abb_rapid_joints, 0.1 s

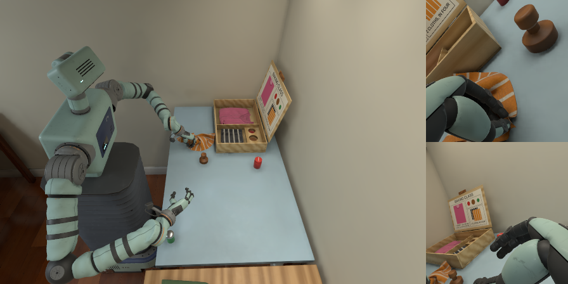R joints 3 57 -6 116 131 -42 16, 411 -202 205, -9 94 -34, 97 15 17, 39, tips 13 13 105, 18 65 106, 3 65 106. L joints 27 61 -51 122 40 -85 102, 419 251 14, 0 0 -100, -99 -16 0, 0, tips 13 -36 103, 18 -48 104, 4 -47 103. Torso joints 258. Base. Camera 512 -771 1042, 3 72 -70, 100 -2 2
T_ROB_R: MoveAbsJ [2.8,56.5,-6.1,116.4,130.5,-41.9,15.6], vmax, fine, tool0;
T_ROB_R: g_MoveTo 39.1;
T_ROB_R: Set_thumb [12.8,13.4,104.7];
T_ROB_R: Set_index [17.7,65.0,105.7];
T_ROB_R: Set_middle [3.4,65.2,105.9];
T_ROB_L: MoveAbsJ [27.2,60.5,-51.2,121.8,40.3,-84.8,102.4], vmax, fine, tool0;
T_ROB_L: g_MoveTo 0.0;
T_ROB_L: Set_thumb [13.1,-35.7,102.6];
T_ROB_L: Set_index [17.7,-47.6,104.1];
T_ROB_L: Set_middle [3.6,-46.5,103.3];
Set_torso [257.7];
Set_base [0.0,0.0,0.0];

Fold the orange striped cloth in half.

T_ROB_R: MoveAbsJ [2.8,56.5,-6.1,116.5,130.5,-41.9,15.6], vmax, fine, tool0;
T_ROB_R: g_MoveTo 39.0;
T_ROB_R: Set_thumb [13.1,13.7,104.7];
T_ROB_R: Set_index [17.6,65.2,105.7];
T_ROB_R: Set_middle [3.4,65.3,105.9];
T_ROB_L: MoveAbsJ [27.6,61.3,-50.5,122.9,41.9,-85.9,102.6], vmax, fine, tool0;
T_ROB_L: Set_thumb [14.4,-46.0,98.5];
T_ROB_L: Set_index [17.5,-40.4,101.8];
T_ROB_L: Set_middle [3.6,-44.9,102.6];
